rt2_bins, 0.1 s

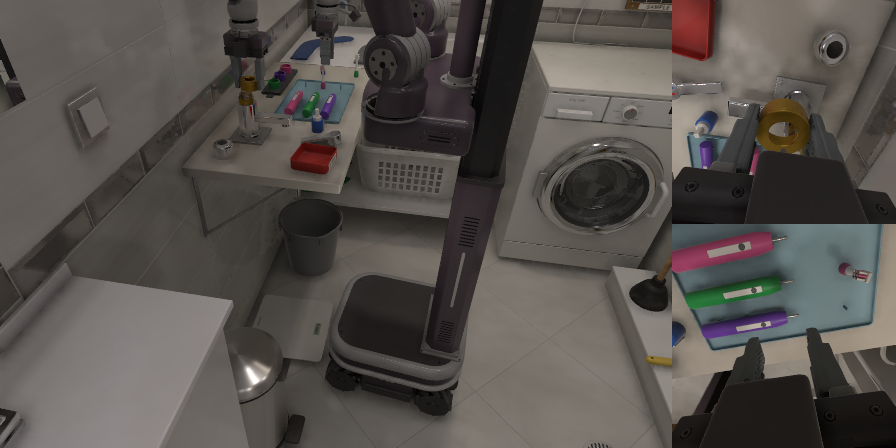R 358 -291 1006, 1 0 -100, 10 -99 0, 45. L 452 59 1043, 1 0 -100, 99 10 1, 48. Base. Camera -89 1100 1491, 23 -76 -62, -96 -29 1

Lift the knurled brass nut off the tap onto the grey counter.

0 134 141 131 128 123 128 133 120 138 111 128 128 128 153 128 128 128
